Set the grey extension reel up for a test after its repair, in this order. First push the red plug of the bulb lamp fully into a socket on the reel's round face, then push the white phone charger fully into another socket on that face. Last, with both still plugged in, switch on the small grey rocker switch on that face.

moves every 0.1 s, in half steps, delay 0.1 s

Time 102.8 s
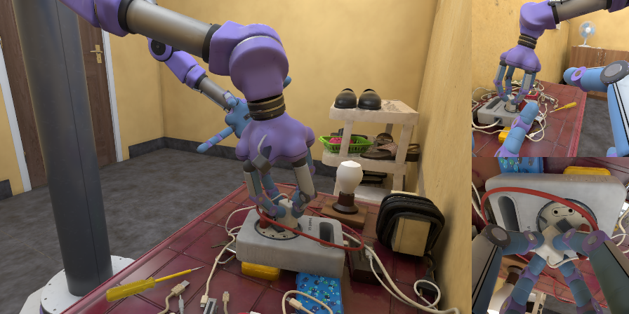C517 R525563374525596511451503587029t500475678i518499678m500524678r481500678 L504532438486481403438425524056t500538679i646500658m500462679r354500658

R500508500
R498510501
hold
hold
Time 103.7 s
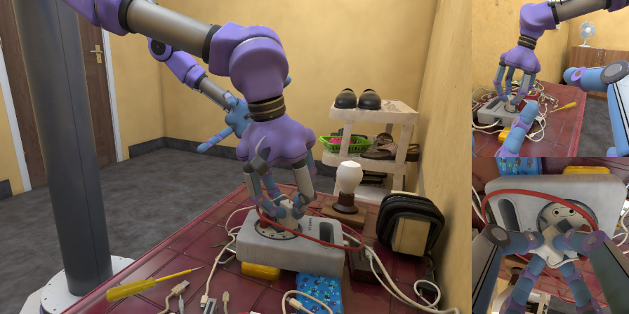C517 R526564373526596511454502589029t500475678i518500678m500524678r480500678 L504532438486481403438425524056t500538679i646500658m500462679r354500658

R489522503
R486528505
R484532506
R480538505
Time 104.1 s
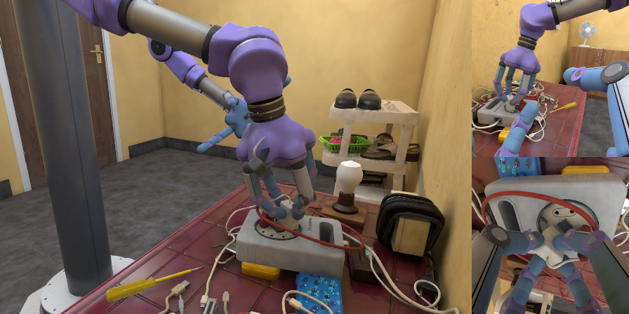C517 R526564373526596511456502590029t500475678i518500678m500524678r480500678 L504532438486481403438425524056t500538679i646500658m500462679r354500658

R480542507
R478542506
hold
hold
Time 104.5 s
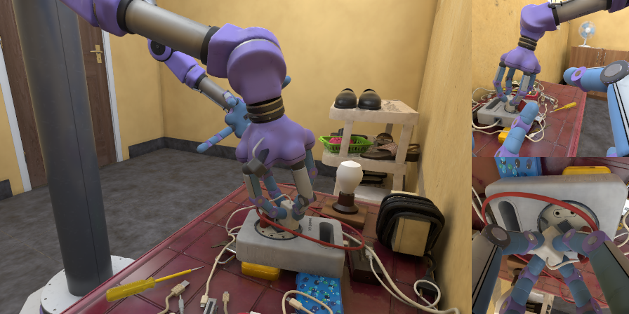C517 R526564373527596511456502590029t500475678i517500678m499524678r480499678 L504531438486481403438425524056t500538679i646500658m500462679r354500658

hold
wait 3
R486528505
R491514502503504505500
R496506501501506502500
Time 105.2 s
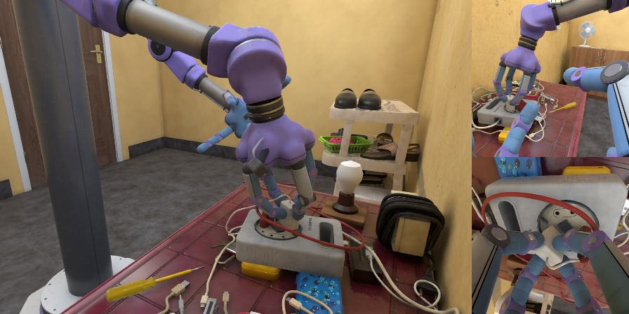C517 R526564373526596511456502590029t500475678i517500678m499524678r480499678 L504532438486481403438425524056t500538679i646500658m500462679r354500658

R498500501
R500494500502502501500
R502490499
R504490499t500516492i477500486m500477487r522500487
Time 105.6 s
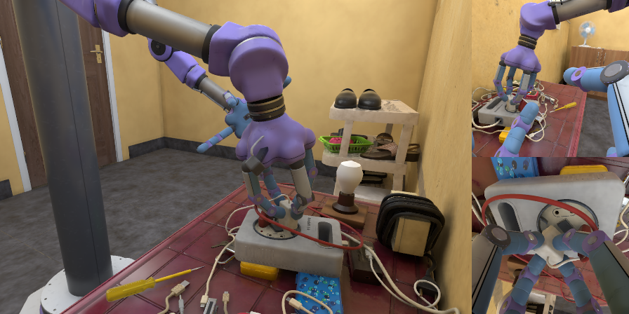C517 R525564373525596511459500591029t500475678i518500678m500524678r480500678 L504532438486481403438425524056t500538679i646500658m500462679r354500658

Rt500514493i479500487m500478488r521500488
hold
hold
hold
hold
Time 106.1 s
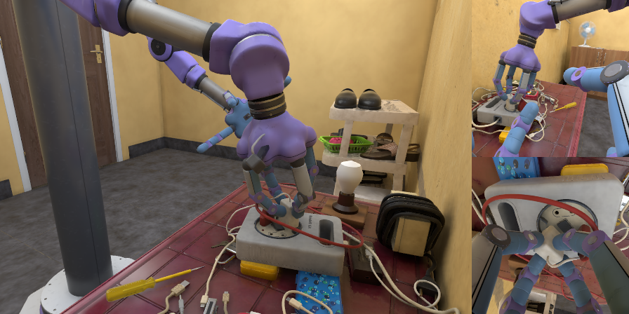C517 R526563373526596511459500591030t500475678i518500678m500524678r480499678 L504532438486481403438425524056t500538679i646500658m500462679r354500658

R502496499
R502494499
hold
hold
hold
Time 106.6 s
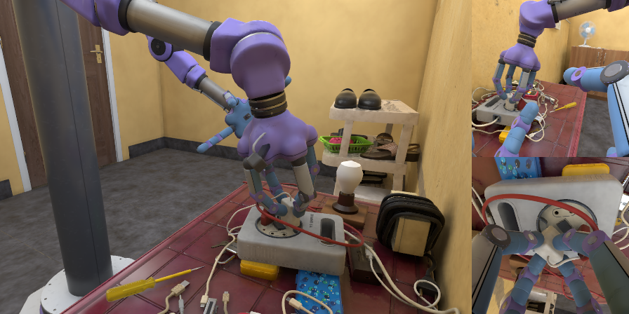C517 R526562373526596511459500591030t500475678i518500678m500524678r480499678 L504532438486481403438425524056t500538679i646500658m500462679r354500658

R500502500
R500506500
R498508499
R500506500
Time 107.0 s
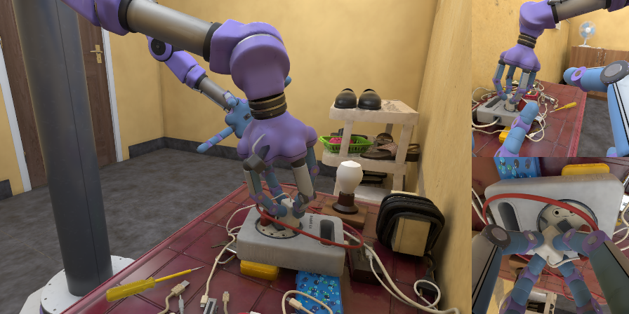C517 R526563373526596511459500591030t500475678i518500678m500524678r480499678 L504532438486481403438425524056t500538679i646500658m500462679r354500658

hold
hold
hold
hold
R498502499
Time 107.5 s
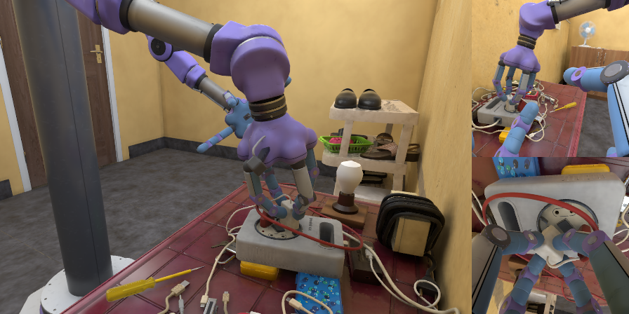C517 R526564373526596511459501591030t500475678i518500678m500524678r480499678 L504532438486481403438425524056t500538679i646500658m500462679r354500658

R498504499
hold
R498504499t500517491i476500485m500475486r524501485
Rt500519490i473500483m500472484r527501483
Rt500521488i471500480m500470481r530500481
hold
Rt500519489i473500482m500472483r527500482
Rt500510494i488500491m500484491r514500491
Rt500498499i506500498m500500498r496500498
Rt500493501i514500501m500507501r489500501
R498504499t500493501i515500502m500508501r488500502
Ri515500503m500507501
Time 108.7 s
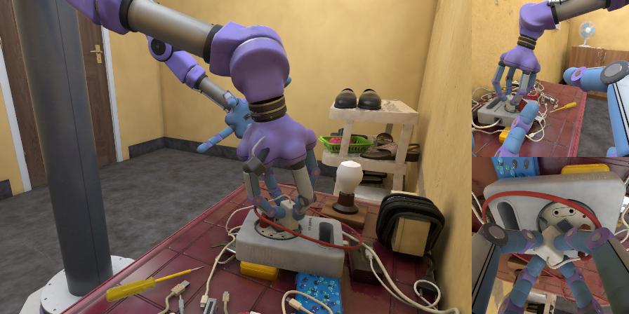C517 R526564373525596511459500591035t500472678i521500676m500527678r476500677 L504532438486481403438425524056t500538679i646500658m500462679r354500658

Rt500499501i512500503m500503501r496500501
Rm500500501r499500500
Rt500501500m500499500
hold
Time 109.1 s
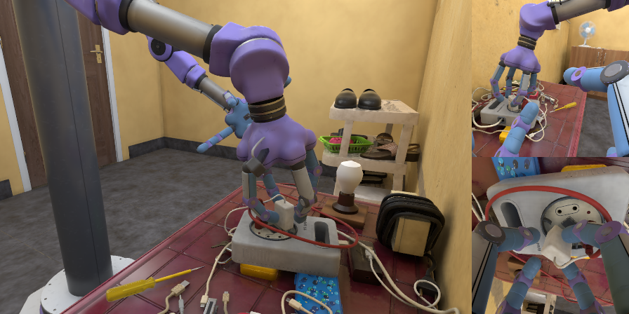C517 R526564373525596511459500591045t500468679i535500679m500533679r468500679 L504532438486481403438425524056t500538679i646500658m500462679r354500658

Ri503500500
Ri502500500m500499499
Ri501500500
R500500500m500498499
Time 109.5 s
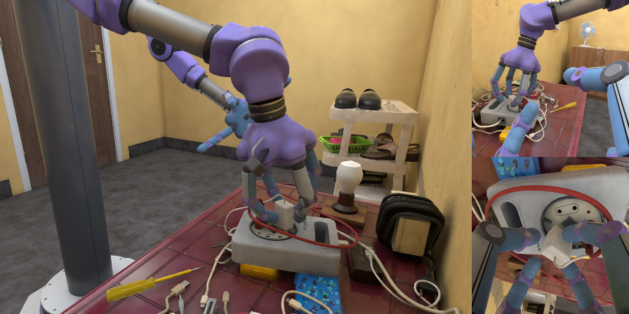C517 R526564373525596511459500591044t500469679i535500679m500533679r468500679 L504532438486481403438425524056t500538679i646500658m500462679r354500658

R498492499i500501501m500498500
R498478499
R494460498i500501501
R495442497
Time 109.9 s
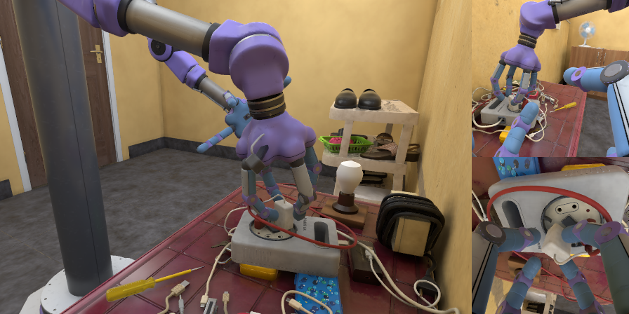C517 R525562373525596511459500591043t500469679i534500679m500532679r468500679 L504532438486481403438425524056t500538679i646500658m500462679r354500658

R492430498497498497500i499500500
R493422496496492493500m500501500
R490422485492486490500
R488426466489482487500i499500499
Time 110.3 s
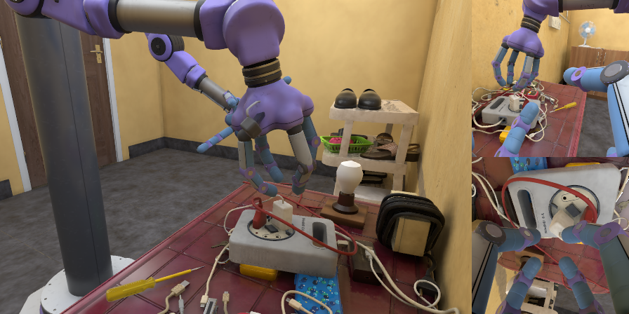C517 R524548373528596510457503590043t500469679i533500680m500531679r468500679 L504532438486481403438425524056t500538679i646500658m500462679r354500658

R482440450488480484500
R479456437488478484500
R480476435489480487500
R484488444491484487500
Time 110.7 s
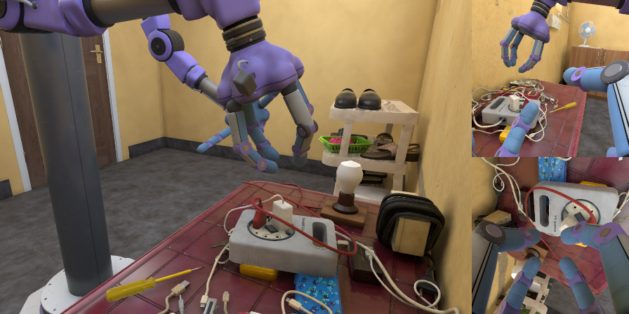C517 R520535363537593506446516582043t500469679i532500679m500532679r468500679 L504532438486481403438425524056t500538679i646500658m500462679r354500658

R488496466494490492500
hold
hold
hold
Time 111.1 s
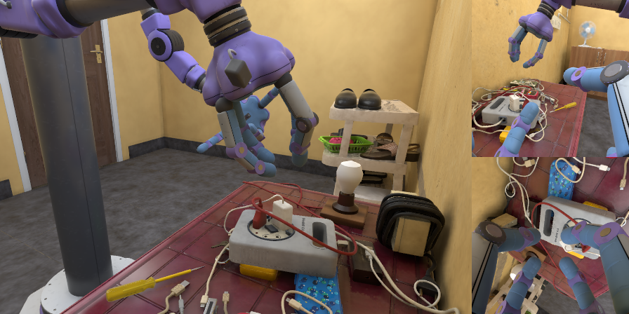C517 R518533355542591505440523577043t500469679i532500679m500532679r468500679 L504532438486481403438425524056t500538679i646500658m500462679r354500658

hold
Rt500502500i500500501m500500501r501501501
Rt500514500i499501504m500496502r501501504
Rt500539494i499503508m499500507r501502508
Rt500551484i499504508m499499508r500503509
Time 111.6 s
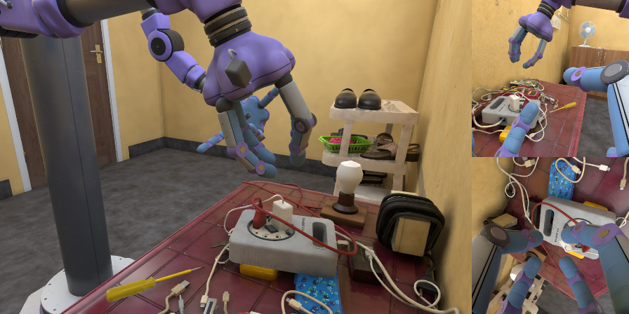C517 R518533355542591505440523577033t500478679i533501682m500531681r468500682 L504532438486481403438425524056t500538679i646500658m500462679r354500658

Rt500544480i499504506m499501507r500503505
Rt500524486i501502503m500499503r505502501
Rt500509493i498501501m500495500r502501500
Rt500501499i497500499m500497499r501500500
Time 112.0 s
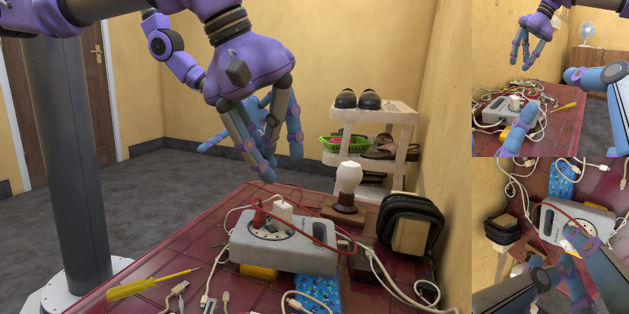C517 R518533355542591505440523577000t500526662i534505690m499534690r468504689 L504532438486481403438425524056t500538679i646500658m500462679r354500658

Rt500495504i493498492m500492492r511499491
Rt500490507i494496473m500490474r505497473
Rt500476515i501496454m501501452r497497454
Rt500479514i511497454m501502451r490498456
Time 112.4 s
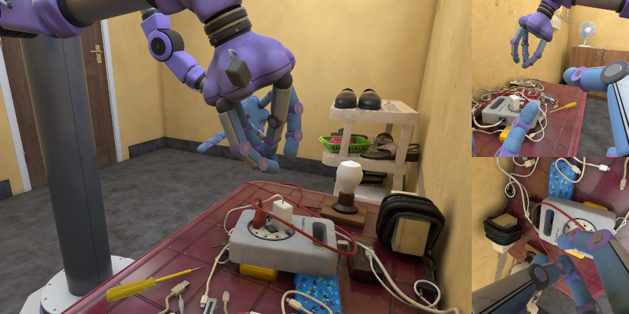C517 R518533355542591505440523577000t500524663i522502671m499531678r481502670 L504532438486481403438425524056t500538679i646500658m500462679r354500658

Rt500481512m501501462r488499476
Rt500492504m500506490
Ri504500496m500505496r494500497
Rt500497502m500501498r497500496
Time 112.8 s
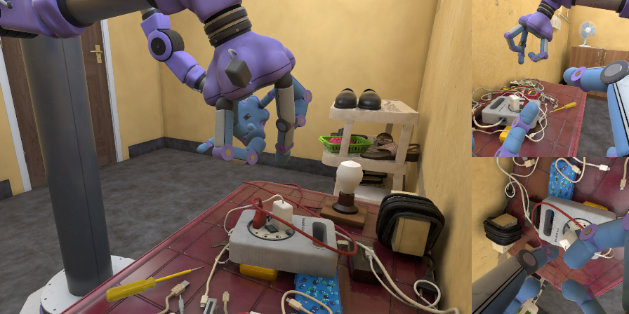C517 R518533355542591505440523577012t500502677i533500633m500534635r468500636 L504532438486481403438425524056t500538679i646500658m500462679r354500658

R494508500501498498500r498500496
R483522502499494496500m500500499
R470538504496490493500
R466552512494488490500
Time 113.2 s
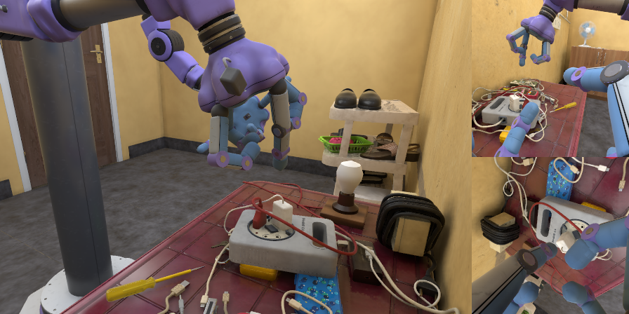C517 R516536355543590506439525575014t500500679i535500632m500534632r466500632 L504532438486481403438425524056t500538679i646500658m500462679r354500658

R472566521494488492500
R489576532496490493500
R504578538
R513572538
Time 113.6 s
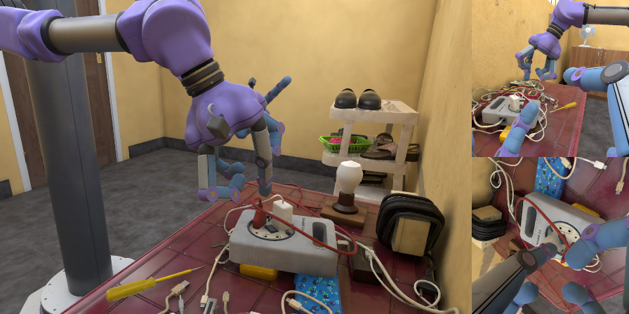C517 R512551360548588506434531569014t500500679i535500632m500534632r466500632 L504532438486481403438425524056t500538679i646500658m500462679r354500658

R513564537
R512554532
R510546525
R509538519
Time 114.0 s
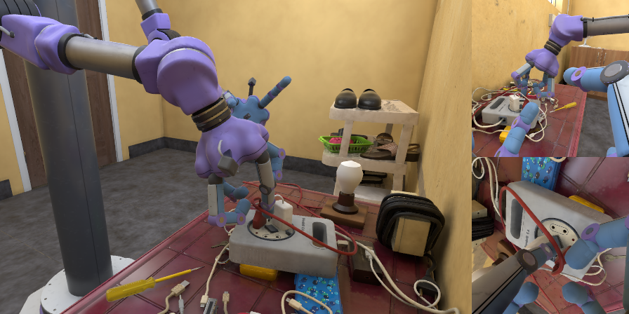C517 R515564368548588506435531569015t500500679i535500632m500534632r466500632 L504532438486481403438425524056t500538679i646500658m500462679r354500658

R505528512
hold
R499502502
hold
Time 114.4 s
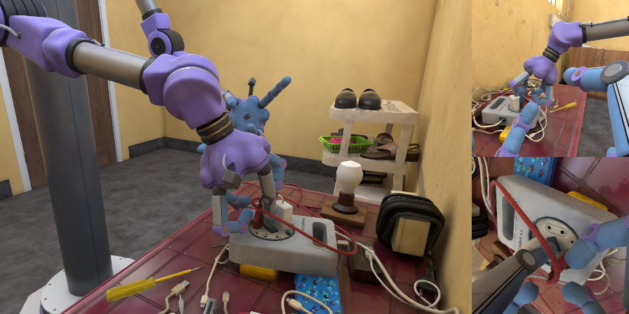C517 R516568370548587506435531569014t500500679i535500632m500534632r466500632 L504532438486481403438425524056t500538679i646500658m500462679r354500658

hold
hold
hold
R501504498
R501510498
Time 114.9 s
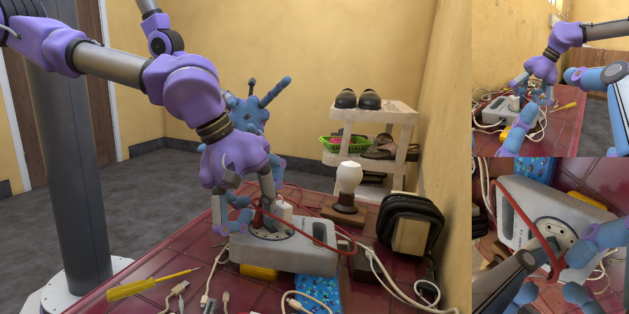C517 R515568370548587506435531569014t500500679i535500632m500534632r466500632 L504532438486481403438425524056t500538679i646500658m500462679r354500658

R498514499
R498514501
R493520502
R489524503
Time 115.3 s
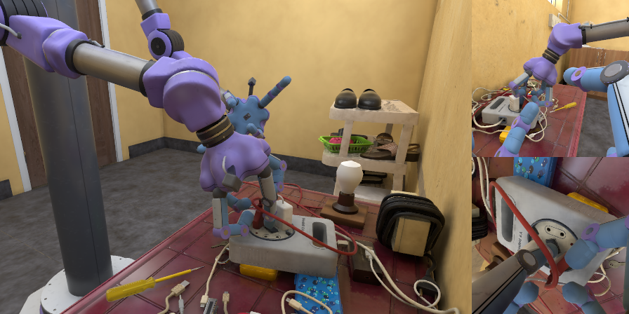C517 R516569369549587506435532569013t500501678i535500632m500534632r466500632 L504532438486481403438425524056t500538679i646500658m500462679r354500658

R486530505t500498501
R484536506t500498501
hold
hold
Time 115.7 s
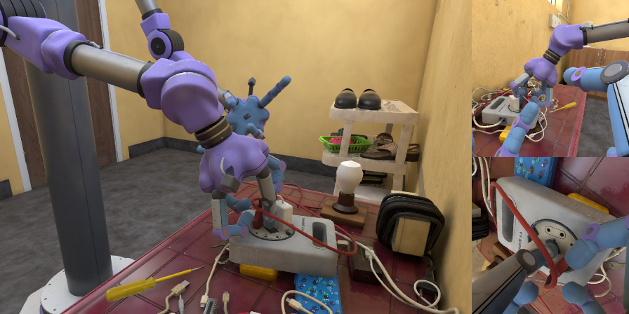C517 R515570369550586505436533569013t500501678i535500632m500534632r466500632 L504532438486481403438425524056t500538679i646500658m500462679r354500658

hold
R493520504t500498502
R497508503
R499500502t500498501
R502490499t500501499
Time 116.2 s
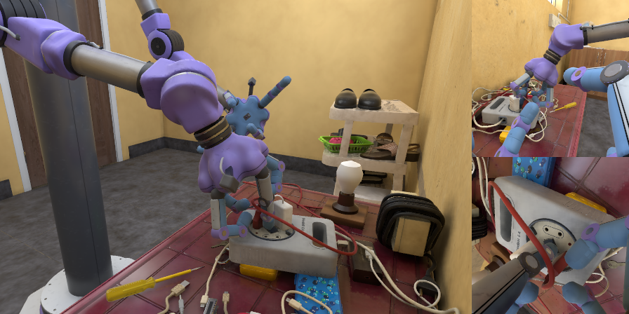C517 R515570370549587506435532569014t500500679i535500632m500534632r466500632 L504532438486481403438425524056t500538679i646500658m500462679r354500658

R502474494t500500499
R497460487t500499500
R488448474t500499500
R485436463
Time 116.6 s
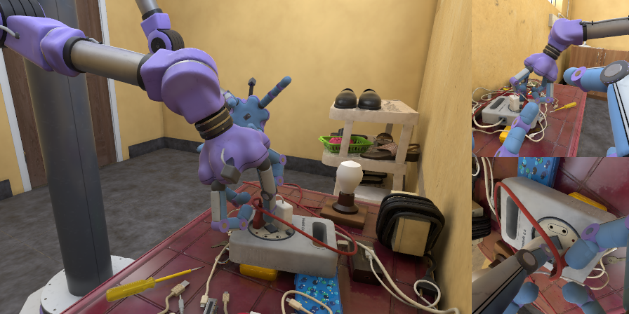C517 R515565368548587506435531569014t500500678i535500632m500534632r466500632 L504532438486481403438425524056t500538679i646500658m500462679r354500658

R481420456
R479410453
R471410453501504504500
R462414457500510508500
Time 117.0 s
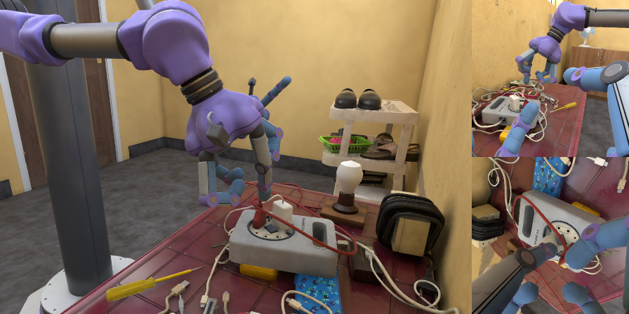C517 R511549360548587506435532569015t500500678i535500632m500534632r466500632 L504532438486481403438425524056t500538679i646500658m500462679r354500658

R447416457501516513500
R433418455500518515500
R426424458501516513500
R429432465501514513500
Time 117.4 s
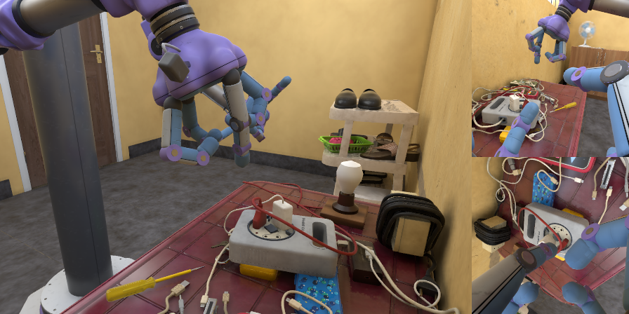C517 R500531350542591501440527575015t500500678i535500632m500534632r466500632 L504532438486481403438425524056t500538679i646500658m500462679r354500658

R454460480
R484486492
hold
hold
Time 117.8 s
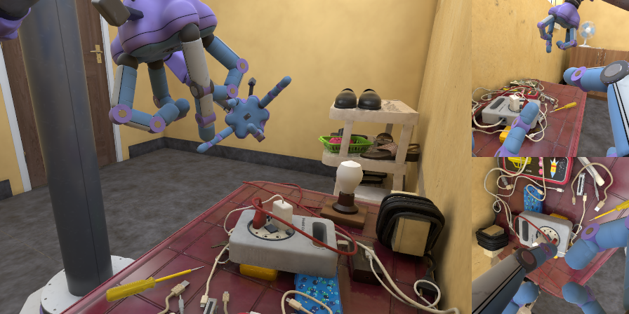C517 R490522345538593498444524579015t500500678i535500632m500534632r466500632 L504532438486481403438425524056t500538679i646500658m500462679r354500658

hold
hold
hold
hold
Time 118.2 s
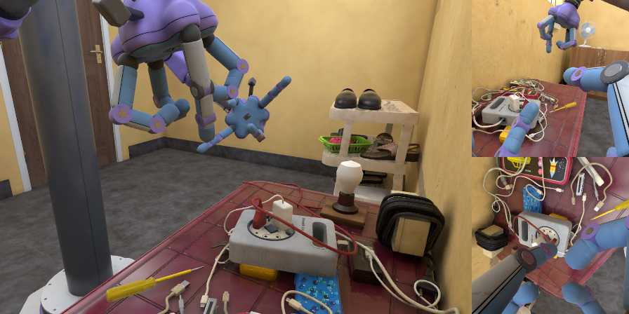C517 R490522345537593499444524579015t500500678i535500632m500534632r466500632 L504532438486481403438425524056t500538679i646500658m500462679r354500658

hold
hold
hold
hold
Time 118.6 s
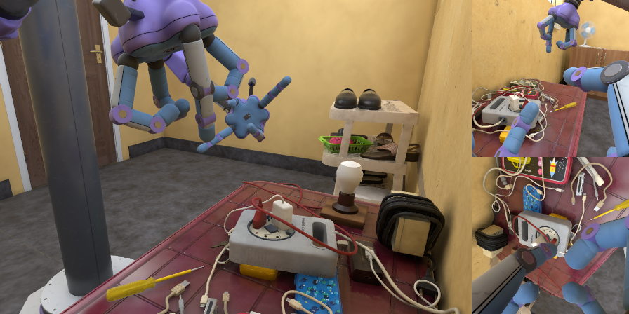C517 R490522345537593499444524579015t500500678i535500632m500534632r466500632 L504532438486481403438425524056t500538679i646500658m500462679r354500658

done
